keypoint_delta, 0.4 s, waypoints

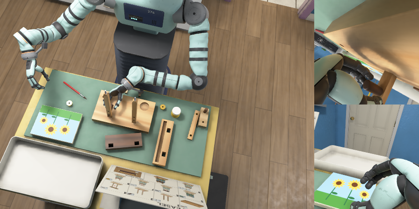R -399 1131 582, 53 79 -31, -35 -13 -93, 33, tips 13 16 104, 20 62 105, 6 62 105. L -109 1229 521, -23 3 -97, 88 -41 -23, 30, tips 12 -18 104, 20 -61 106, 6 -60 105. Base. Camera 1312, 8 91 40, 100 -9 0

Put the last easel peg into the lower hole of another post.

R500500500501501504498499496t500500500m500501500 L508500534496502501504499499t500500500i500500500m500500501 B500500500
